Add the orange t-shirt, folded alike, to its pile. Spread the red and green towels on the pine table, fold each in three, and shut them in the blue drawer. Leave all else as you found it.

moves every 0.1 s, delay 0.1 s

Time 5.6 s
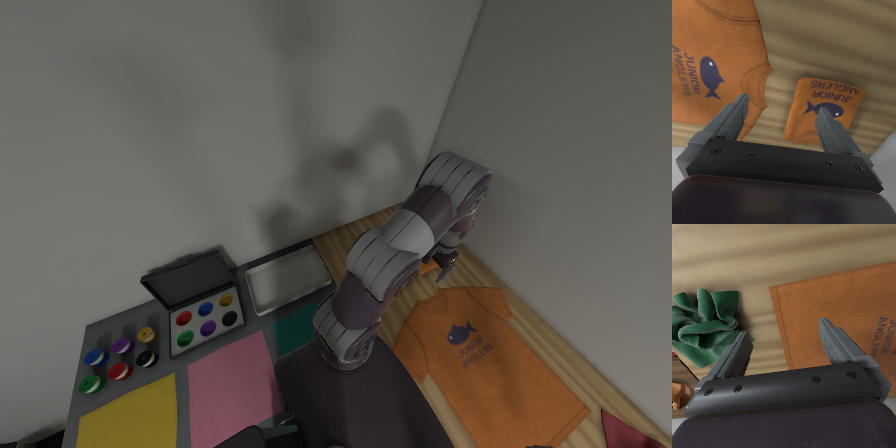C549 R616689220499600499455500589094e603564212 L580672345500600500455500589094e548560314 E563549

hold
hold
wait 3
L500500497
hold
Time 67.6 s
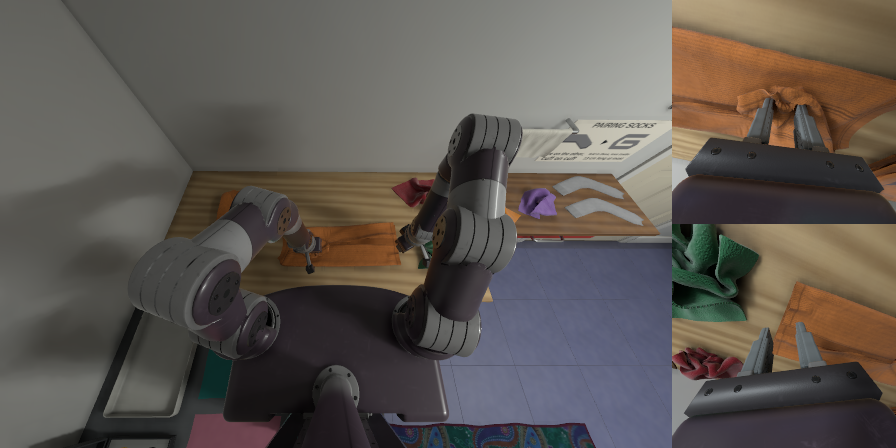C560 R565694333504598520413514452034e566569323 L480711337509596528400509502032e471590302 E500560

Re491498498 L501502476507500498500e499498499
Re491498498 L501495482504500499500e499492503
Re491498498 L503486491497500500500e497483505
L505478496494500501500
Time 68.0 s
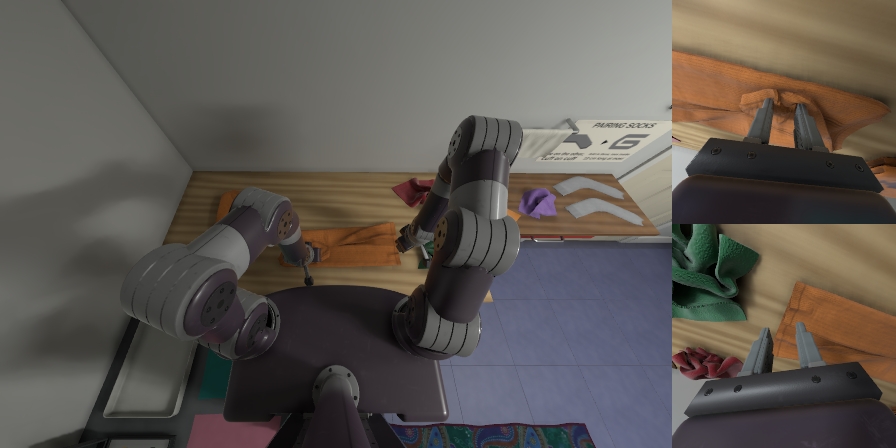C560 R565694333504598520413514452034e566569322 L480709330512593534401512502032e472587300 E500560

L507474498493500502500
L511474501491500503500
L517479503489500504503
L520483507490500504500
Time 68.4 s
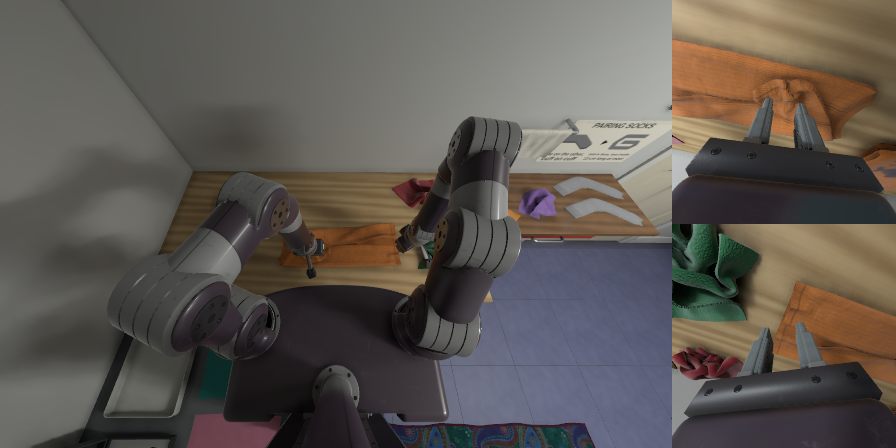C560 R565694333504598520413514452034e566569322 L484698330510597522400510501032e472577298 E500560

L519489509493500503500
L518492508495501502500
L515493508495500502500
L514493508496500502500
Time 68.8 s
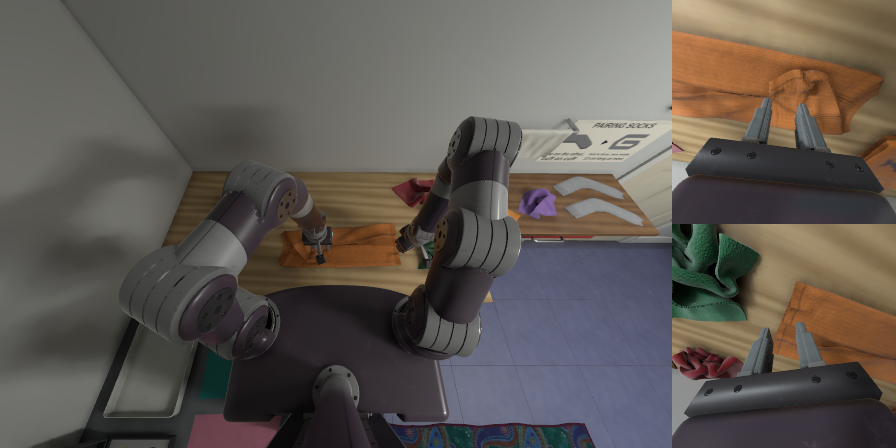C560 R565694333504598520413514452034e566569322 L490692334506599512400506501035e476573300 E500560

L513494508496500501500
L509499505496500502500
L506501504496500502500
L507499505497500502500
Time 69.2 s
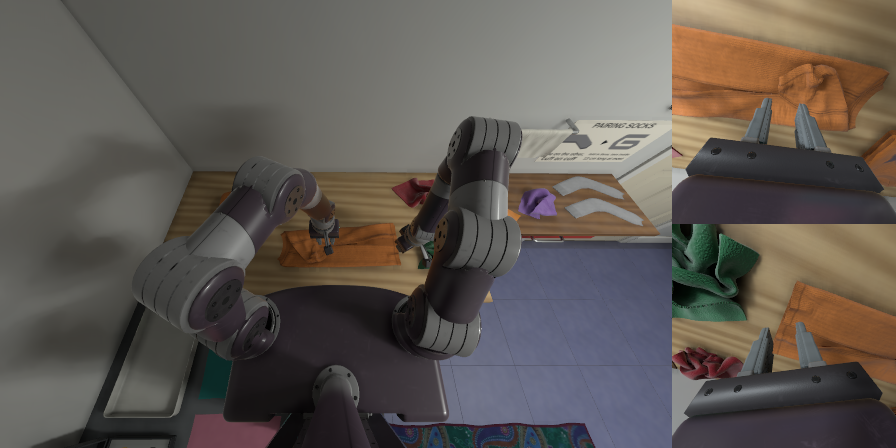C560 R565694333504598520413514452034e566569322 L494691337503600505400503501035e478573303 E500560

L508498506497500501500
L509498507497500501500
L513497512497500501500
L518495519
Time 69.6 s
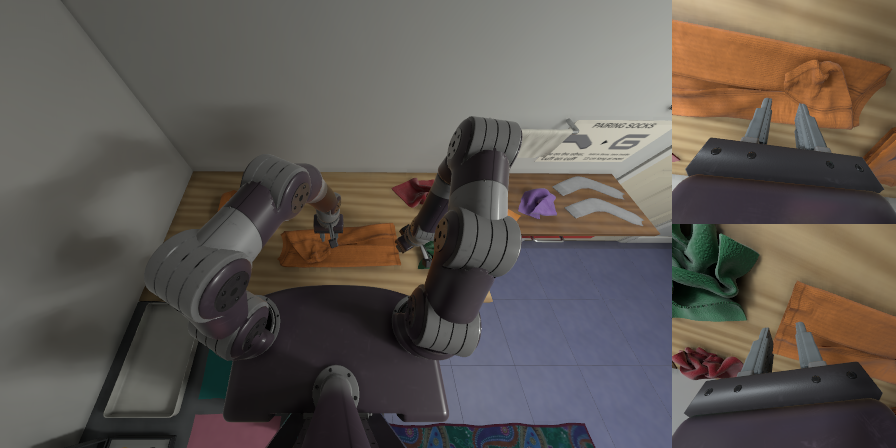C560 R565694333504598520413514452034e566569322 L497689341501600500400501501035e481575305 E500560

L521496524
L521496527
L519497528
L519498530
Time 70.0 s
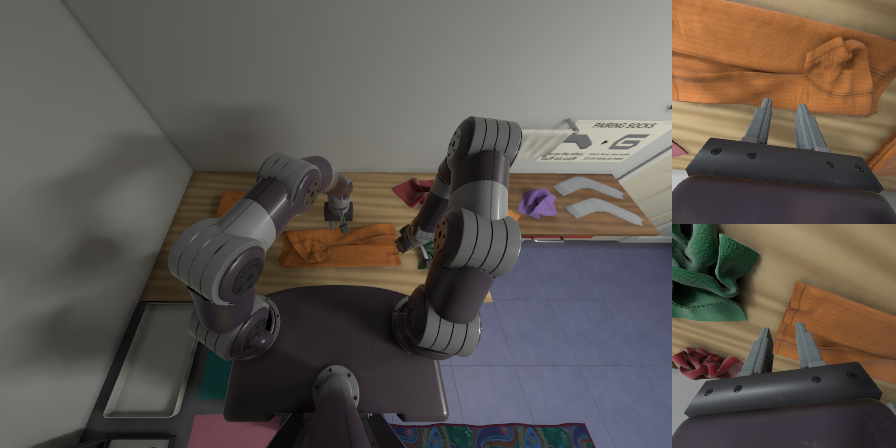C560 R565694332504598520413514452034e565569322 L506687352500600499400500501035e484578310 E500560

L513500521
L506501508
hold
L501500499501500500500
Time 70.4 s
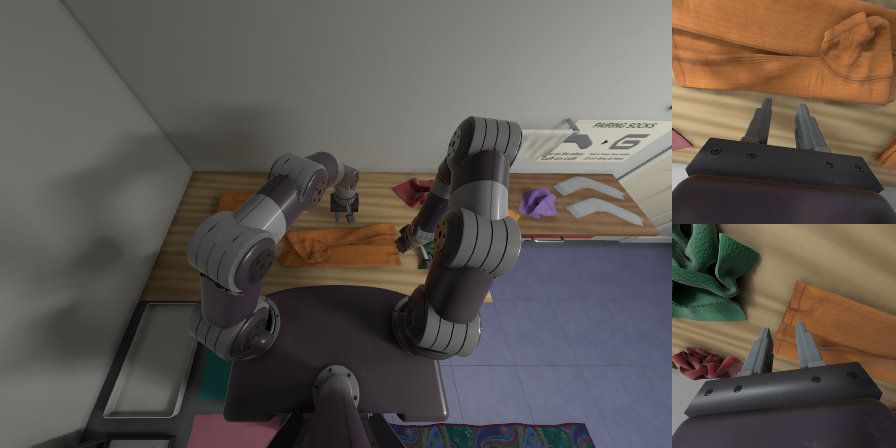C560 R565694332504598520413514452034e565569321 L510687359501600499400501501035e487583314 E500560

hold
hold
hold
R493501504499495500500 L487503498500507500500
R484502509497490500500 L474506496500514500500
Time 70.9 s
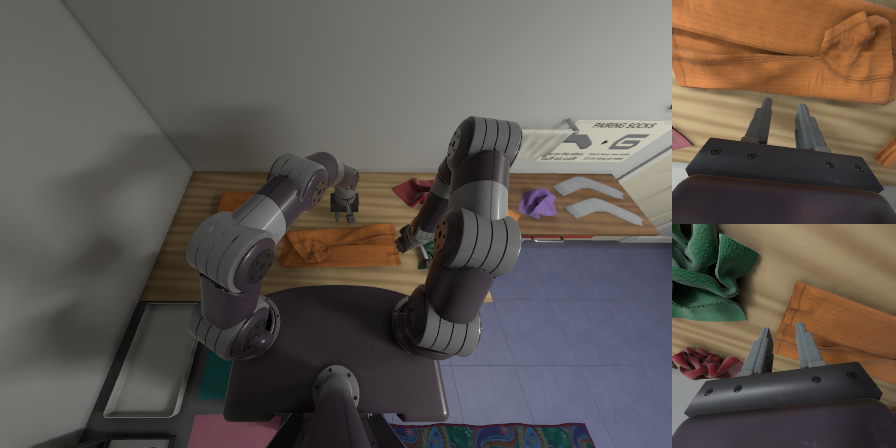C560 R565694332504598520413514452034e565569321 L510687359501600500400501501035e487583314 E500560

R481502510496489500500 L470507495500516500500
R481502510496489500500 L471506496501516500497
R482503510496489500500 L472506495500516500500
R482503510497489500497 L474507495500516501500
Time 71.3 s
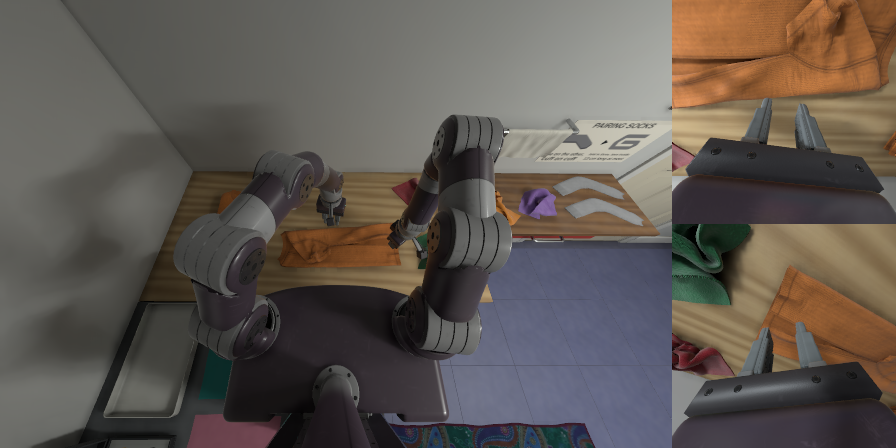C560 R557695337502599515422511438034e558569323 L497689358501600500403501524032e481581315 E500560

R482503509497489500500 L476507496501516501500
R482504508496489500500 L476507495500516500500
R483505507496489501500 L477506496500515500500
R483504508496489501500 L479507496500516501500
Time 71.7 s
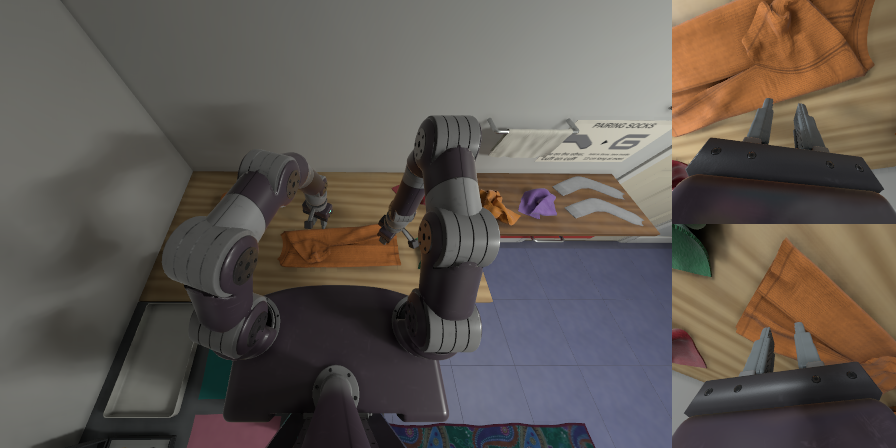C560 R548696342501600509434508425031e551570325 L485692356501600500412501547032e474580315 E500560

R482504508496488501500 L481508496500516501500
R482504507497489501500 L483507497500516500500
R483505506497489501500 L486507496500516500500
R482504506497489500500 L487508496501516501500
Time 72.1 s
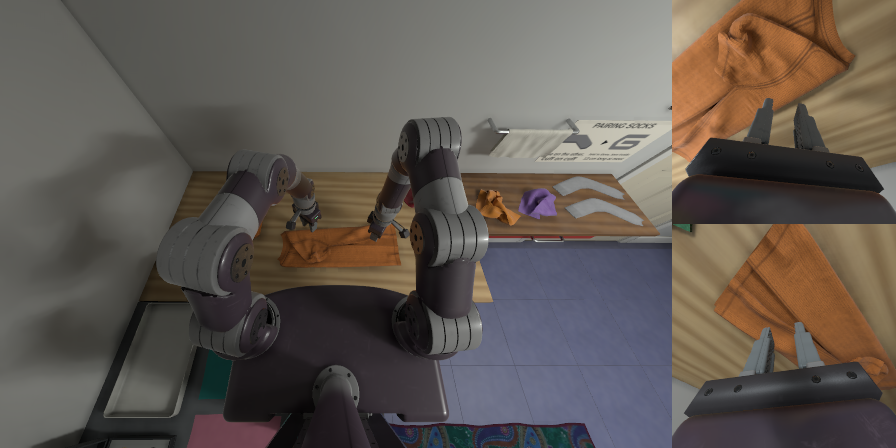C560 R540697345500600503448503415031e545573327 L476695355501600500426501567032e469581316 E500560

R481505506498490500500 L489508496501515501500
R480505508499490500500 L490507496500515500500
R478506508500490500500 L490507496500515500500
R476506507500490501500 L490507496500515500500
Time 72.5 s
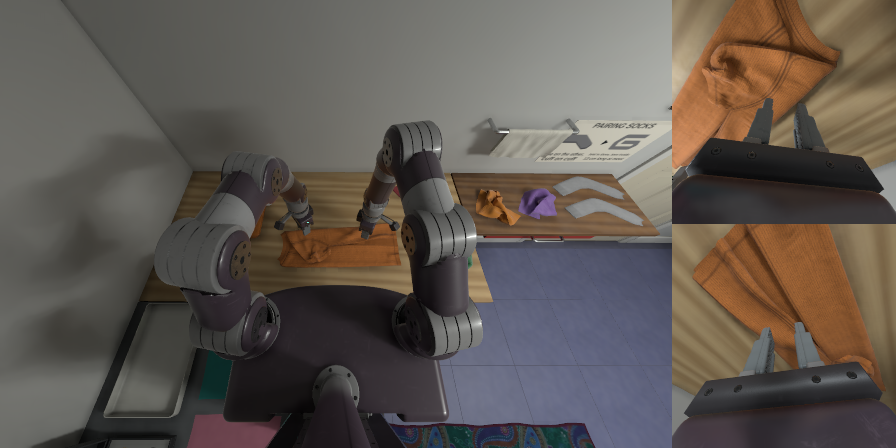C560 R531699349500600500463500407031e538576328 L471698354501600500444501583032e466582316 E500560

R476507507500491501500 L491508496500515500500
R477507507500491500500 L492508496501514500500
R477508508501491500500 L493508497501515501500
R479509506501491501500 L494507497500515501500
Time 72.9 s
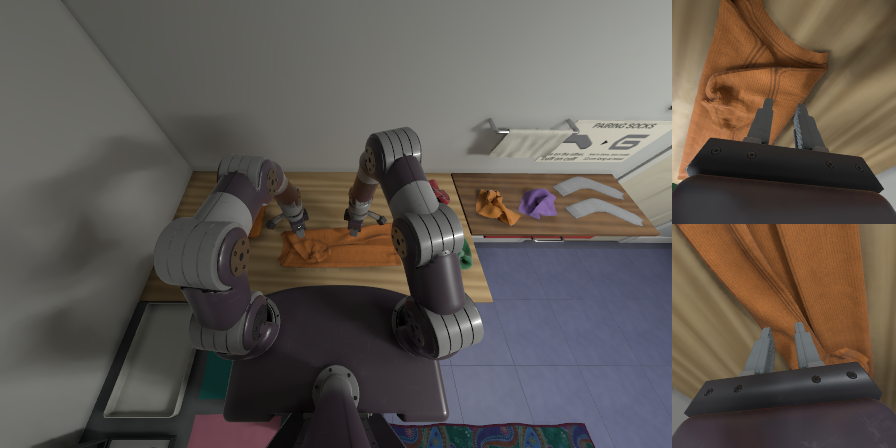C560 R520702352501600499477499403031e530580328 L466702352502600500465500594032e464584317 E500560

R481509505500490501500 L495508497500515500500
R484509505500490500500 L496509497500515500500
R489510503500491500500 L497510498500514500500
R493511501500492500500 L498511498501513500500
